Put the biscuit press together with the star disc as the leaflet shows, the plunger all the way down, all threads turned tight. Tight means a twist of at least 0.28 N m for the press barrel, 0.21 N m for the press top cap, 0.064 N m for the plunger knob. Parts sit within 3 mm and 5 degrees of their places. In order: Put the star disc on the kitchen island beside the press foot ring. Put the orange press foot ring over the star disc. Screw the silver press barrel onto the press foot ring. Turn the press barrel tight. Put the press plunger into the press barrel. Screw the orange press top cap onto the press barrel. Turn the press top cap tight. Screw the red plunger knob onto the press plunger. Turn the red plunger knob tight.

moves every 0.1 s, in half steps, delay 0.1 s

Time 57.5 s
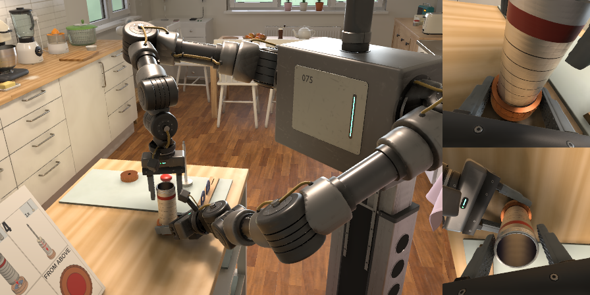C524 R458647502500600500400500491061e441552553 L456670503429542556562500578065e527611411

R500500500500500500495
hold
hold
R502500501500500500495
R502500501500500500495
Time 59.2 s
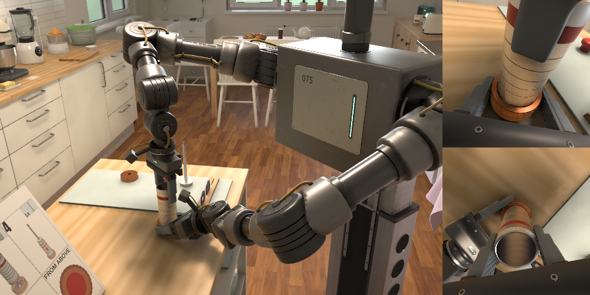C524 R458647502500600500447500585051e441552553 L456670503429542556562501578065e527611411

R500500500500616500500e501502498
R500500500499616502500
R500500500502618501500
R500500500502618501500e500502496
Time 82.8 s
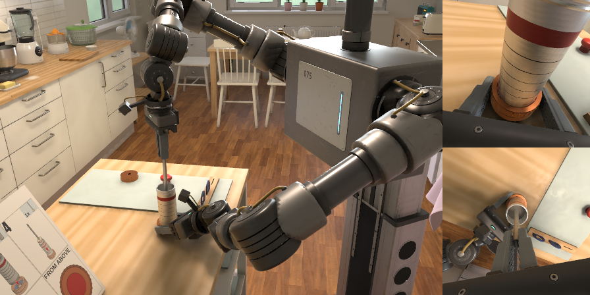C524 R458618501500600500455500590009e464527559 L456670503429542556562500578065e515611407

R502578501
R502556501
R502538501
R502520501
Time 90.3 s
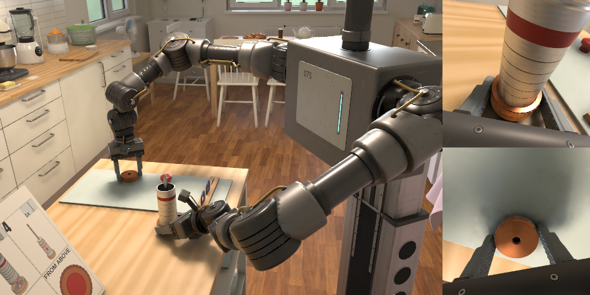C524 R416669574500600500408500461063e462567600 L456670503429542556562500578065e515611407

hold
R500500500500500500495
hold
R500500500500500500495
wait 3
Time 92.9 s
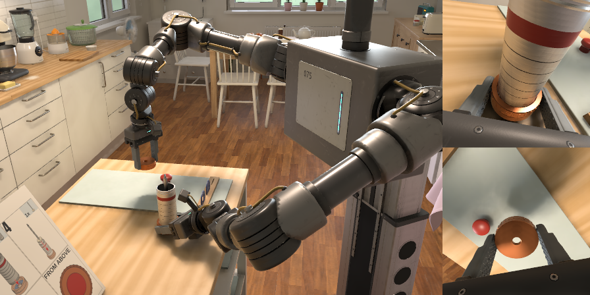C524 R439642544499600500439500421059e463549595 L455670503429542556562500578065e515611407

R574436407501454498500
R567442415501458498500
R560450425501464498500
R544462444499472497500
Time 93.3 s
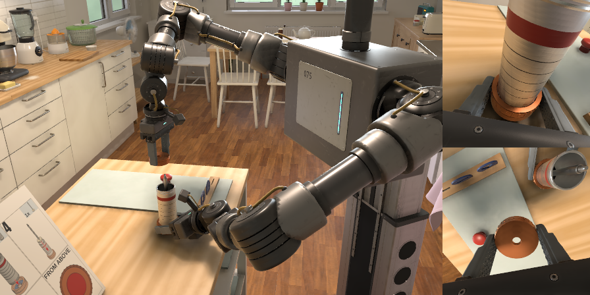C524 R452631527499600500464500407059e462539583 L456670503429542556562500578065e515611407

R530474463498482499500
R514488482498490499500
R505494493500496500500
hold
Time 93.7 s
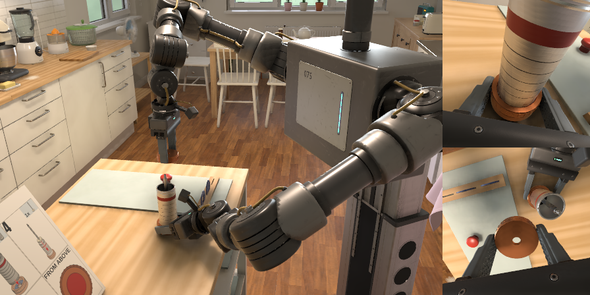C524 R459625519500600500478500403059e462535577 L456670503429542556562500578065e515611407

hold
hold
R500500494
R500500485
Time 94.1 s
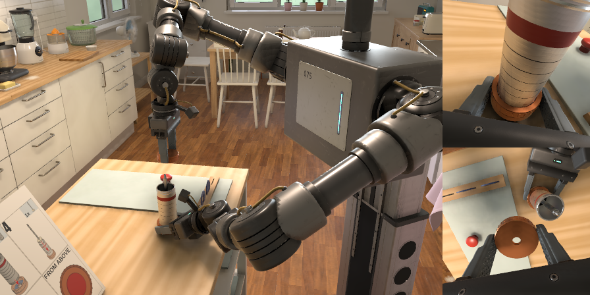C524 R459625519500600500478500402059e462535576 L456670503429542556562500578065e515611407

R501500470
R499500459
R500502446
R500502440
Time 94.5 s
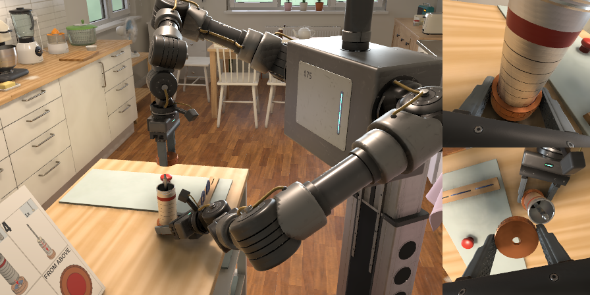C524 R459625513500600500478500402059e461534572 L456670503429542556562500578065e515611407

R499502444
R500502452
R500508468
R501514481
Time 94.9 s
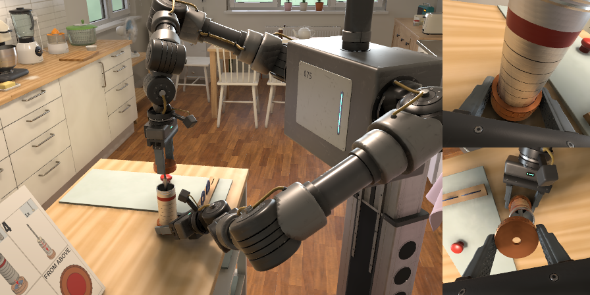C524 R459626503500600500478500402059e460535561 L456670503429542556562500578065e515611407

R499522491e496508488
R499526497
R500530500
R500530500
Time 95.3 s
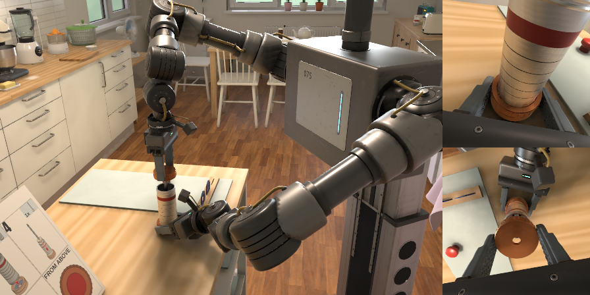C524 R458630501500600500478500402059e459537558 L456670503429542556562500578065e515611407

R502524501
R500518500
R502510501
R502508501
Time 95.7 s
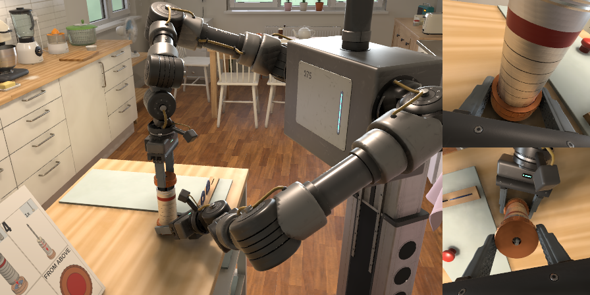C524 R458634501500600500478500402059e458540557 L456670503429542556562500578065e515611407

hold
R500500500
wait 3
R500500500
R500502500
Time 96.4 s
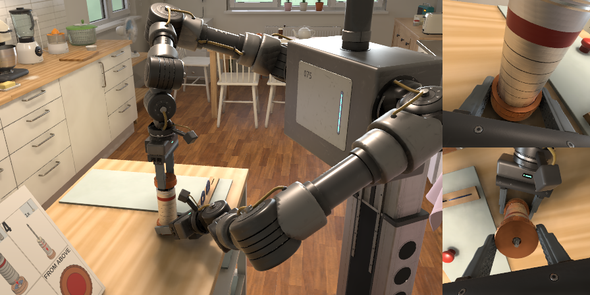C524 R458635501500600500478500402059e458541557 L456670503429542556562500578065e515611407

R502506501
R502510501
R502512501
R500510500
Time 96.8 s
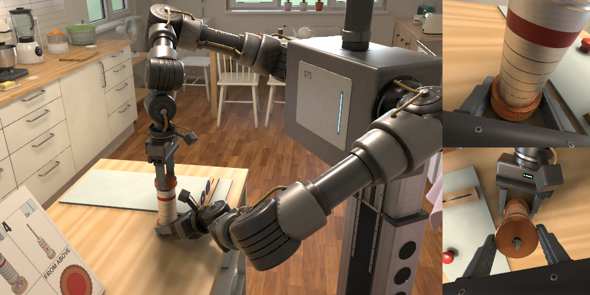C524 R459636502500600500478500402059e458541557 L456670503429542556562500578065e515611407

R500508500
R501506498
hold
hold
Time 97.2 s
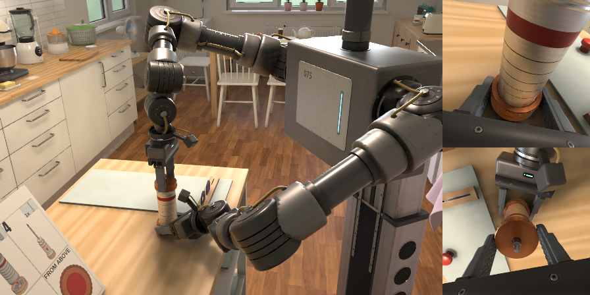C524 R458638501500600500478500402059e457543557 L456670503429542556562500578065e515611407

R500506500
R500510500500508500500
R500510500500544500500
R501506498500588500500
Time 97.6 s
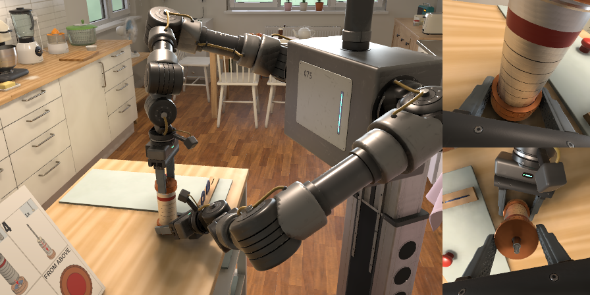C524 R458639502500600500475500403059e457543557 L456670503429542556562500578065e515611407

R499502497500614500500
R499502497500624500500e496512505
R498502499500624500500
R498502499500626500500e500500500
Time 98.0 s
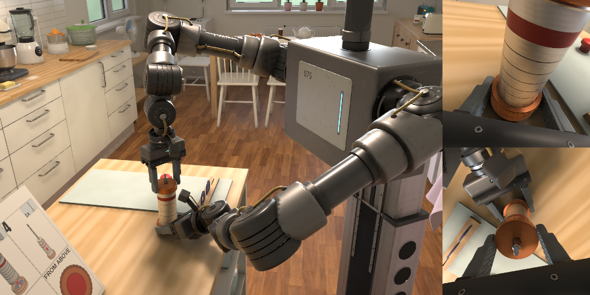C524 R458639501500600500418500443059e456546557 L456670503429542556562500578065e515611407

R498502499500624500500e501494496
R498500499500622500500
R498500499500622500500
R497500501500624500500e499508504
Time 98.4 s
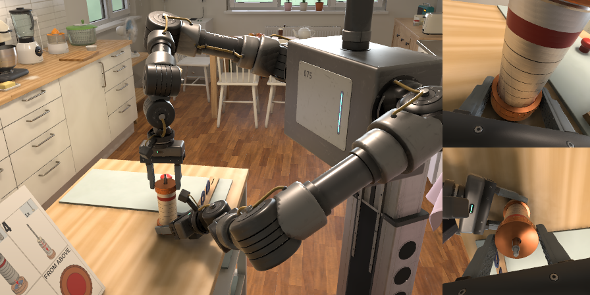C524 R458639501500600500402500520059e456546557 L456670503429542556562500578065e515611407

R499500502500624500500e503492499
R499500502500624500500
R499500502502624501500e499500502
R499500502500624500500
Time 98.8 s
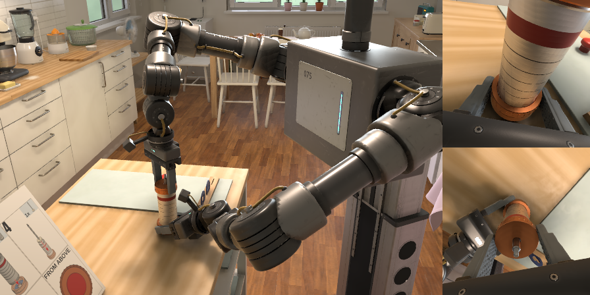C524 R457639501500600500446500584059e456546557 L456670503429542556562500578065e515611407

R501500503500624500500e502492501
R501500503500624500500
R503500503500622500500e501498496
R503500503500622500500
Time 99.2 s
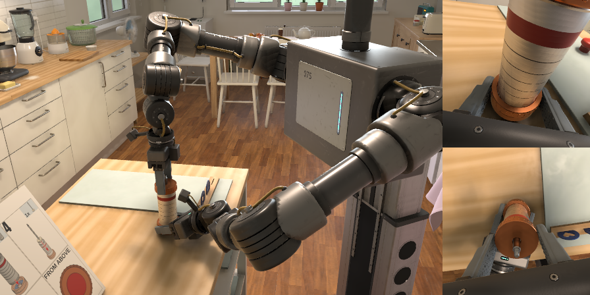C524 R457639502500600500524500597059e456546558 L456670503429542556562500578065e515611407

R503502503500622500500e500498500
R503502503501624498500e502494494
R504502501501624498500
R504502501501624498500e499510497
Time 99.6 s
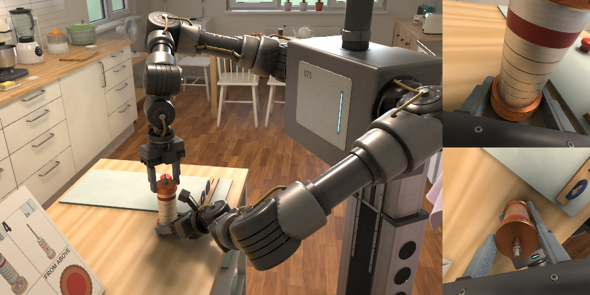C524 R457640502499600500586501551059e456546558 L456670503429542556562500578065e515611407

R504500501500622500500e499508497
R504502500500624500500e501492496
R504500500500624500500
R503500499500622500500e500498500
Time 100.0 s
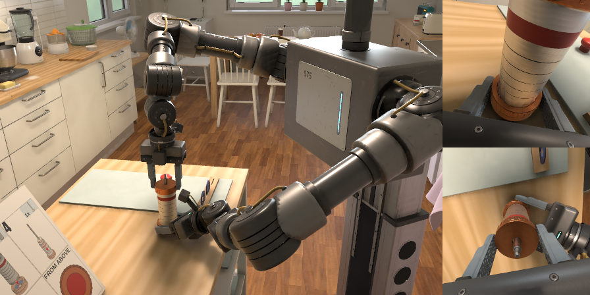C524 R458640502499600500597501474059e456547558 L456670503429542556562500578065e515611407

R503502499500606500500
R501500498498586499500
R501500498500552500500
hold
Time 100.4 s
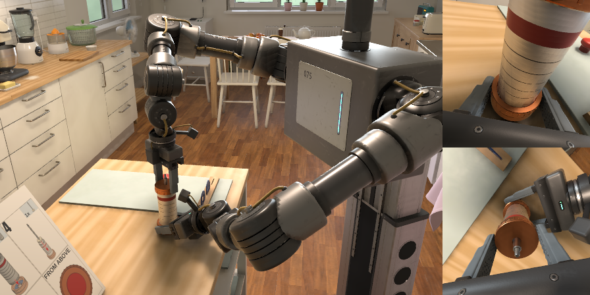C524 R458640502499600500561501421059e456548558 L456670503429542556562500578065e515611407

hold
R502500501
hold
R502500501498500499510
hold
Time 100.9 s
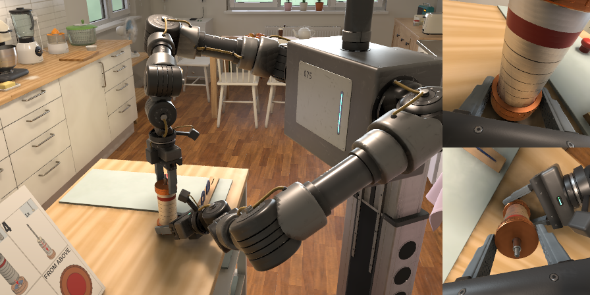C524 R458640502499600500557501418059e456548558 L456670503429542556562500578065e515611407

hold
hold
R500500500500478500500
R500500500500438500500
